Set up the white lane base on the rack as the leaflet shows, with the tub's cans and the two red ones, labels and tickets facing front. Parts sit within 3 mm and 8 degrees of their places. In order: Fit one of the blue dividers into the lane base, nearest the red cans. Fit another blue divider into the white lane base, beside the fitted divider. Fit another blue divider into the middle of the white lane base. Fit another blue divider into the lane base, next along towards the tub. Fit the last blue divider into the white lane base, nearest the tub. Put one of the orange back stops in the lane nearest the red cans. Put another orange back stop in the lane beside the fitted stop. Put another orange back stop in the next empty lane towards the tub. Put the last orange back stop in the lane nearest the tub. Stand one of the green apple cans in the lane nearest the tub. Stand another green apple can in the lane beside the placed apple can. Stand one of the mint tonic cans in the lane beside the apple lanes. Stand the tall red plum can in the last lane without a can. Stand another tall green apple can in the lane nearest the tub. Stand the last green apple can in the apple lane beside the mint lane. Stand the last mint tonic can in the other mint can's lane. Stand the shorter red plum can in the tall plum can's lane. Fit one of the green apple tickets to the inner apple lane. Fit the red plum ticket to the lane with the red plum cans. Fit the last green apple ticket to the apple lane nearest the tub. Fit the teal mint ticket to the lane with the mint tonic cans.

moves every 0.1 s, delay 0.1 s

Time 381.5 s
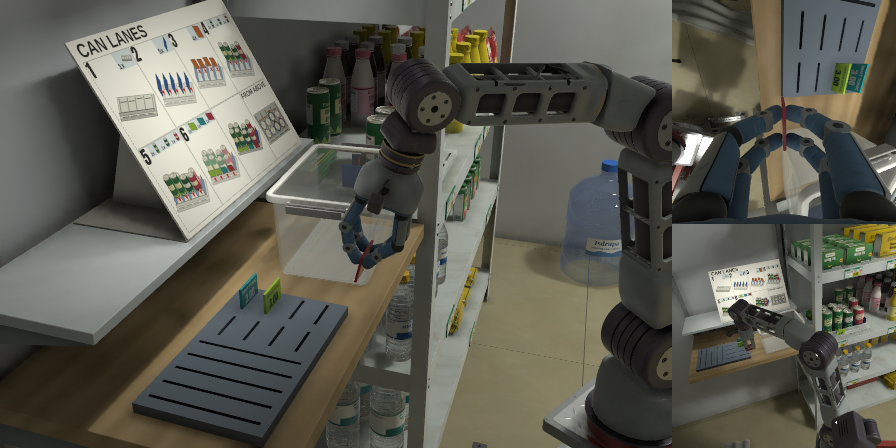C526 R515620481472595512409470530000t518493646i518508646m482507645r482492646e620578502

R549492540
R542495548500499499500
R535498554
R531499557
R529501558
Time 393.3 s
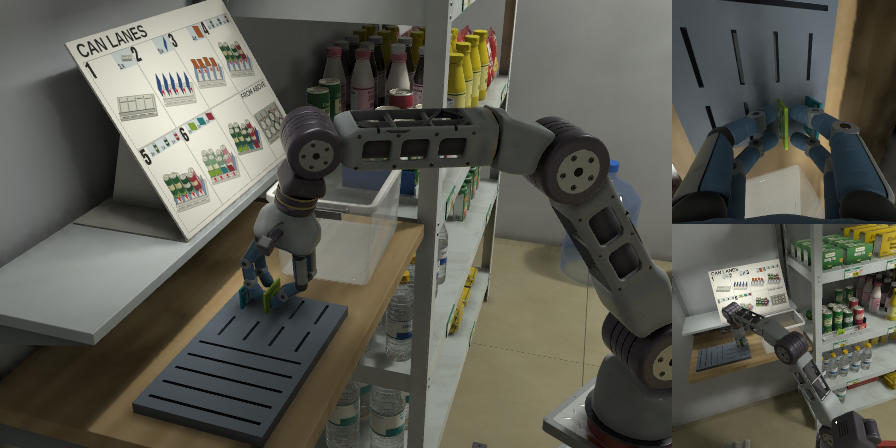C526 R474638481474596511410472534013t518485646i518515646m482515647r482485647e581593495

Rt500503500i500497500m500496500r500504500
Rt500504500i500495500m500495500r500505500
Rt500504500m500494500r500505500
Rt500504500i500495500m500494500r500505500
Rt500504500i500495500m500494500r500505500
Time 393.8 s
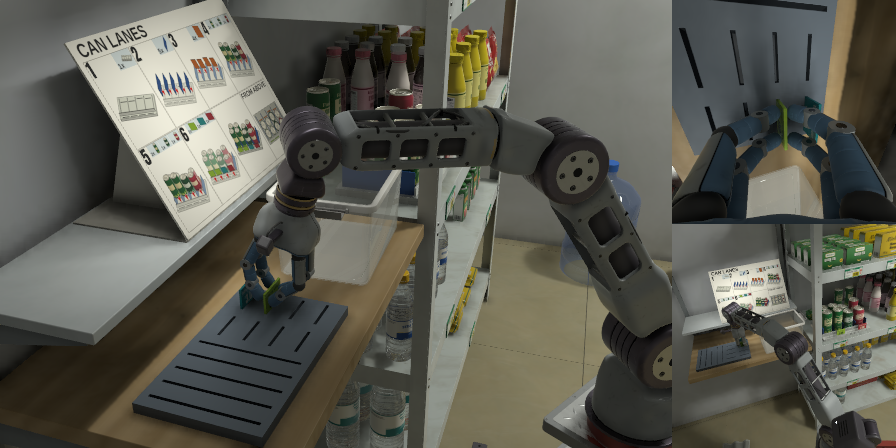C526 R473638481474596511410472534004t518490646i518510647m482510647r482490647e580593494

Rt500504500i500495500m500494500r500505500
Rt500501500i500498499m500496499r500503499
R500501500t500505497i500492496m500491495r500509495
Rt500508495i500487493m500485492r500514492
Rt500510495i500486493m500484492r500516492
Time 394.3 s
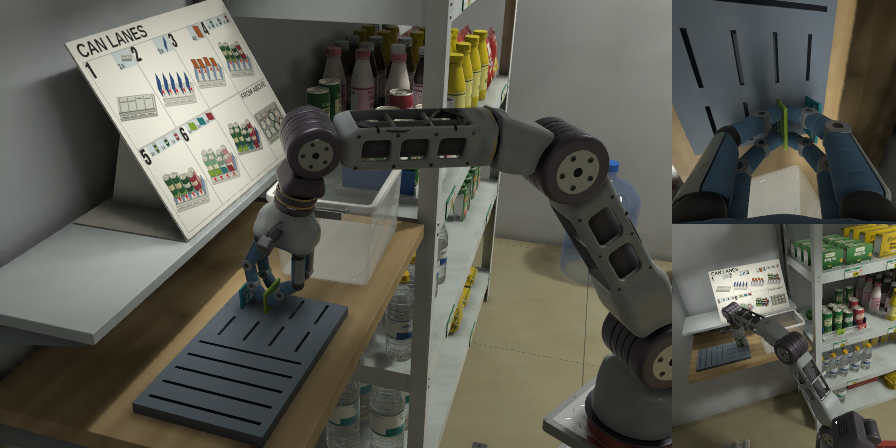C526 R473638481474596511410472534001t518491646i518508646m482508647r482491647e580593494

R500497500
R500492500
R500487500
R500486500
R500489500
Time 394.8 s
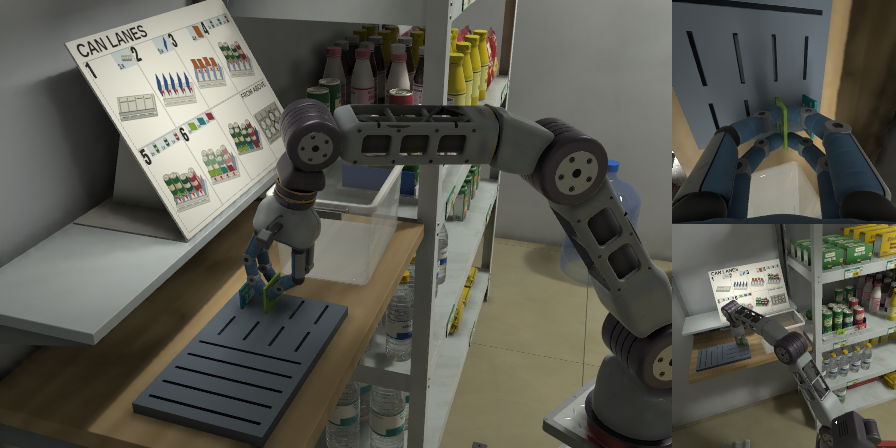C526 R473634481474596510410472534000t518492646i518507646m482507647r482492646e580594494

R500495500
hold
hold
R509489499
R521478498
R539469498500499501500
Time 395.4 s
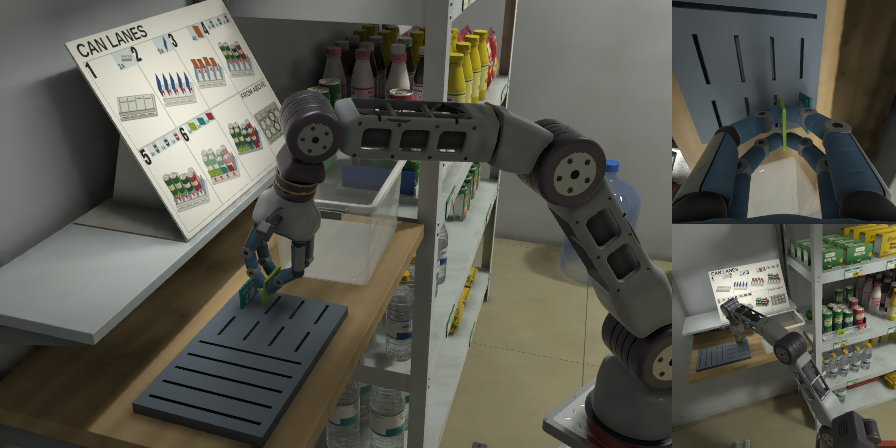C526 R476630481474596511410472534000t518492646i518507646m482507647r482492646e582592494

R552471498501499500500
R561471498501499500500
R562476499501499499500
R563478505
R562481512500499499500
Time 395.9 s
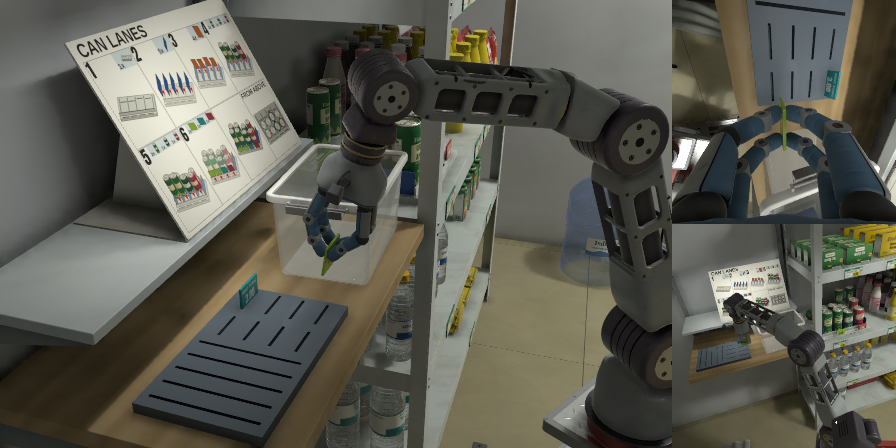C526 R503616480473596511410471532000t518492646i518507646m482507647r482492646e610581499

R558486526
R551492539
R543498550501500499500
R537502556
R533505559501501499500
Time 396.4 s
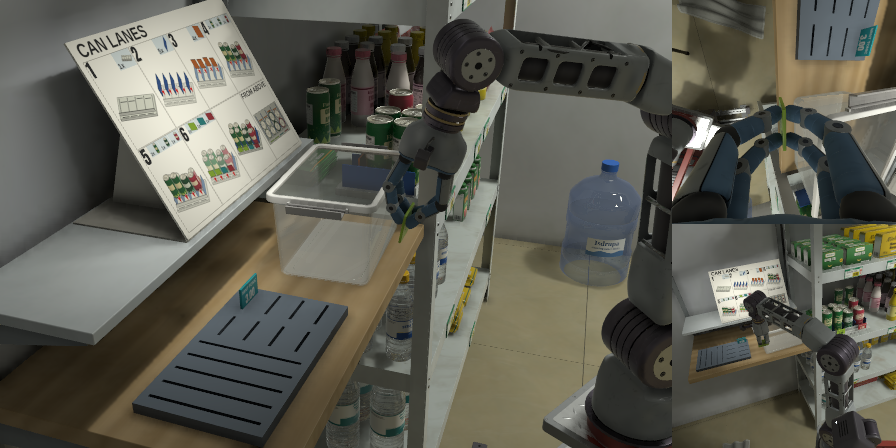C526 R529612497473596511410471531000t518492646i518507646m482507647r482492646e637577507

R532506559
R531507559501501499500
R531507560501501499500
R530508561502502499500
R530508561
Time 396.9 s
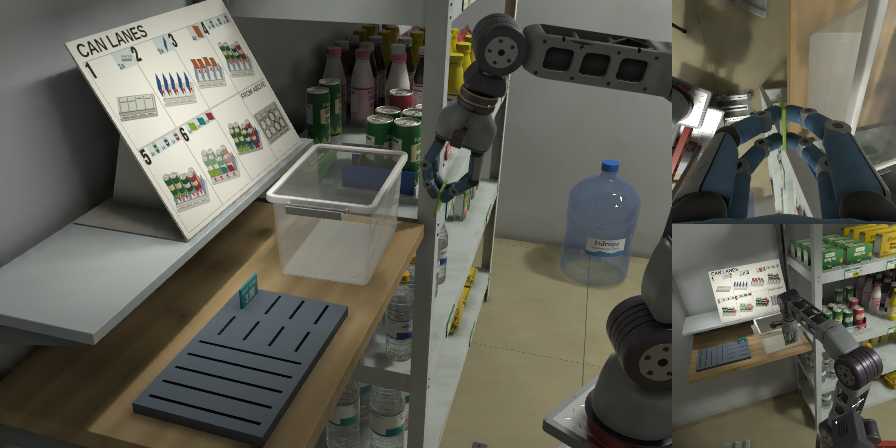C526 R544615523474596512410472532000t518492646i518507646m482507647r482492646e651578505

R529508561502502500500
R528509561503502501500
R526511561504501502500
R523512562505501503500
R515514564506501504500
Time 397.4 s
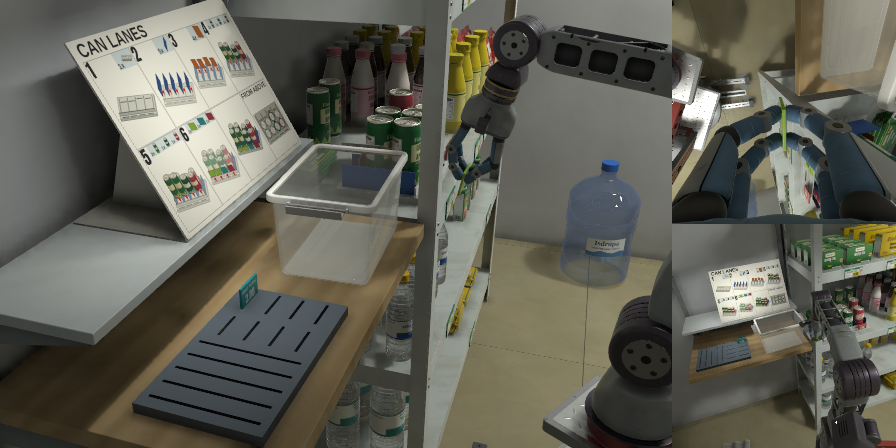C526 R559620553473595515411469534000t518492646i518507646m482507647r482492646e654579496

R504516563507501504500i500488495
R485519557508501505500
R470520548508500505500
R466520535507500504500
R472517523506499503500
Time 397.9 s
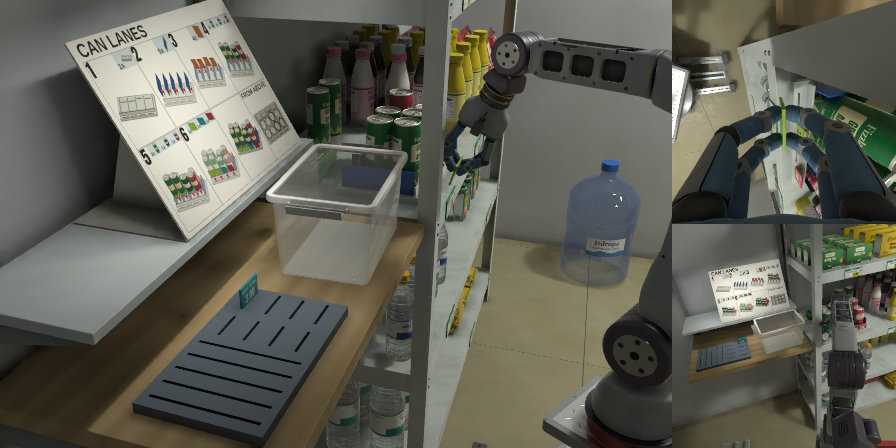C526 R556629584466590526414459530000t518492646i518507646m482507647r482492646e641577501

R483510511
R492504503502500501500
R498500500
hold
hold
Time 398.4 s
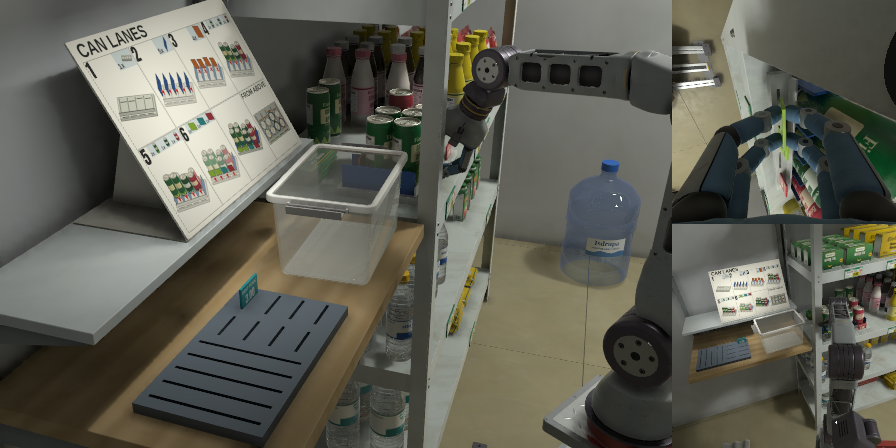C526 R551632588464588530415456528000t518492646i518507646m482507647r482492646e640577503

R500502500
R500505500
R500506500
R500505500
R500505500
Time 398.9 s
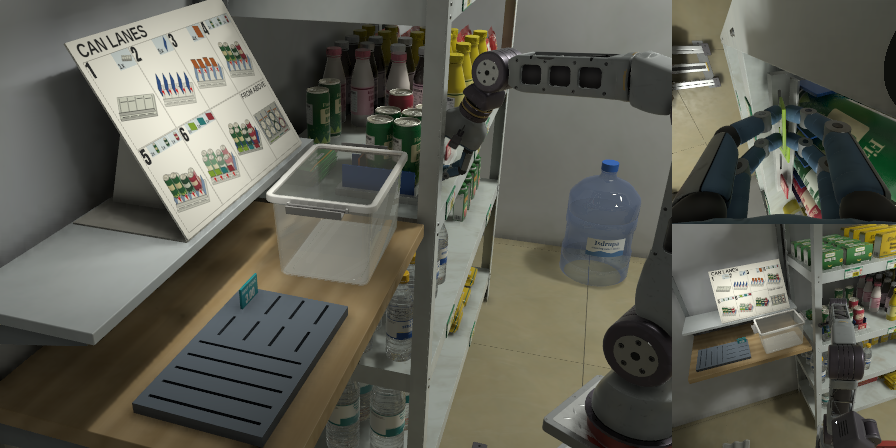C526 R551634588464588530415456528000t518492646i518507646m482507647r482492646e640577503

R499505499
R498503498
R497502497500499500500
R497501497
R497501497501499501500
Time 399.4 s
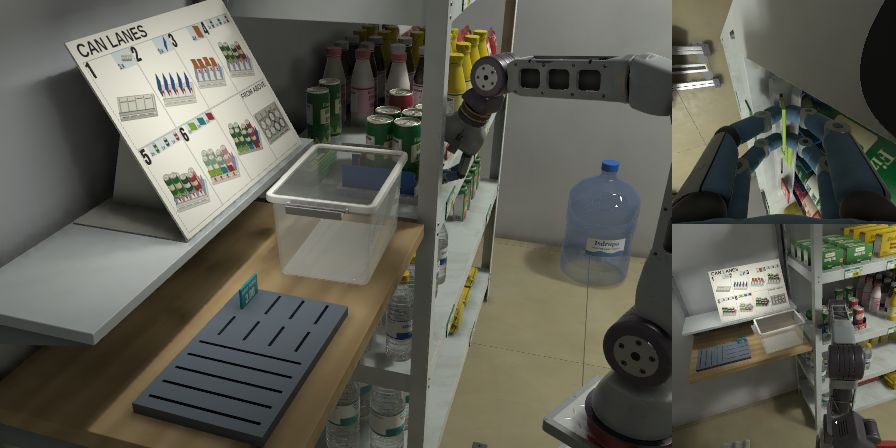C526 R550635588464588530415456528000t518492646i518507646m482506646r482492646e640577503

R496501498501499502500
R496501499501498502500
R495501500500498503500
R496502501499497505500
R497504503497497507500
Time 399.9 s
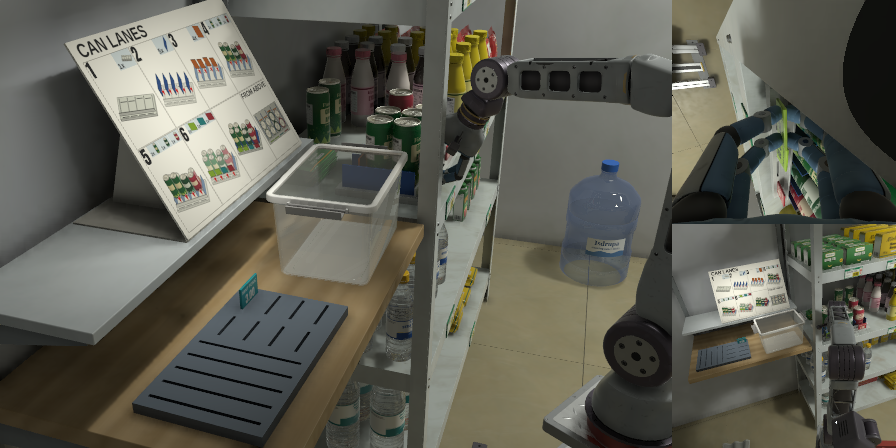C526 R548636587460587530416452525000t518492646i518507646m482507647r482492646e640577503

R498505504494498508500
R499505505493498509500
R499505505493498509500
R498506504496499509500
R497507503499500507500
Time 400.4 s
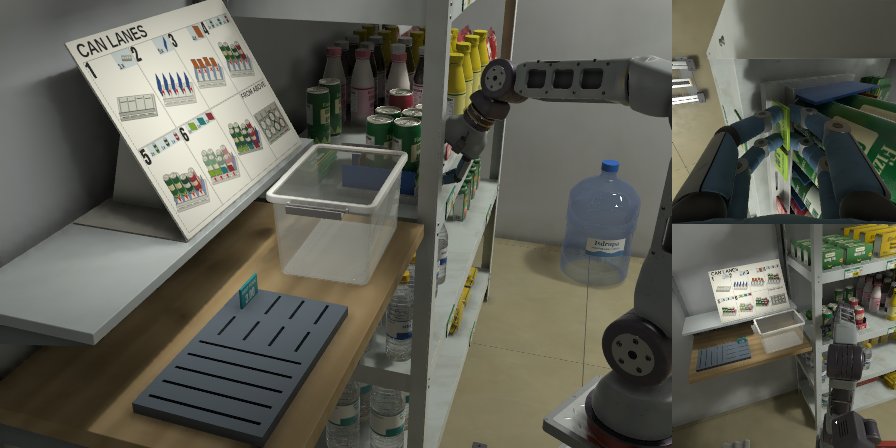C526 R548638589448583520422444527000t518492646i518509647m482508647r482491646e639577503

R497505502501500505500i500485493m500483491r500515494
hold
hold
R499502501501499505500
R500502500503499508500t500505498i500488494m500486493r500511496
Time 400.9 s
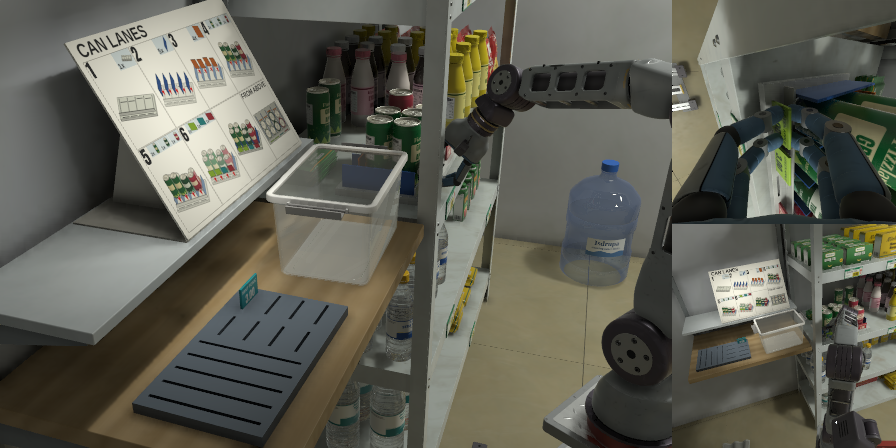C526 R547639589444580521425440527001t518493645i518509647m482509648r482491646e640577502

R500502500t500502499i500496498m500495498r500504499
R499501501t500499500i500501500m500501500r500500501
Rr500499500
Rt500499500m500500499
Rt500498500i500500499m500500499r500498500
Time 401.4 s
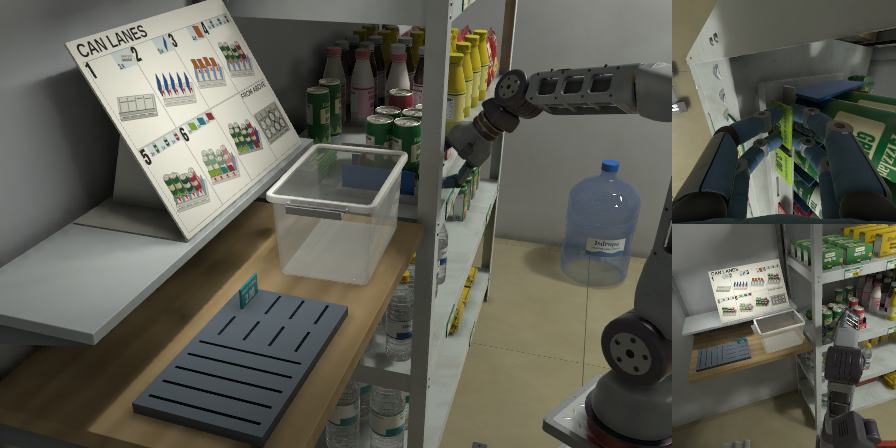C526 R548639589439576522428435525004t518492645i518512648m482511649r482490646e641577500

R500501500500500501500t500496500i500502499m500502499r500496500
Rt500492501i500506499m500506499r500493501
R500500500t500491502i500506499m500507499r500493501
Rt500495501i500503499m500504499r500496500
R500498500t500499501m500501500r500500501
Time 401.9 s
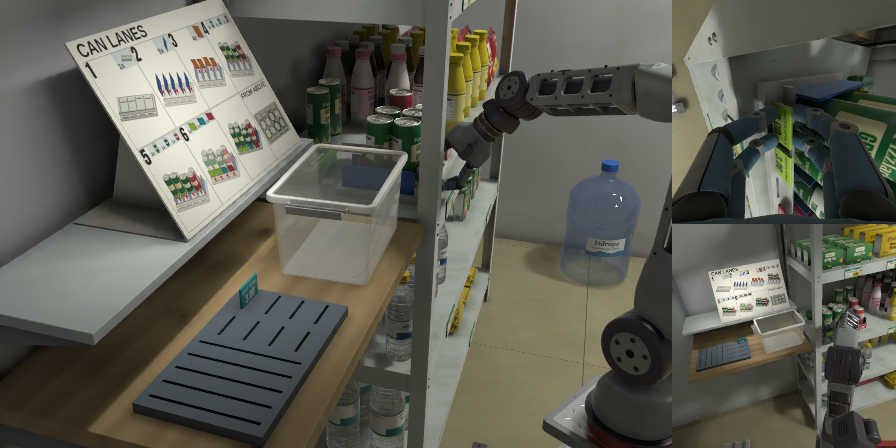C526 R548639589438575522429434525015t518485646i518516647m482516647r482484646e641577500

R500491500i500499500m500499500r500501500
R501482499m500498500
R509476494498499497500t500503499i500497499m500496499r500503499
R519475486495498495500t500506498i500492497m500491497r500509497
R529472475493498492500t500501500i500499500m500499500r500501500
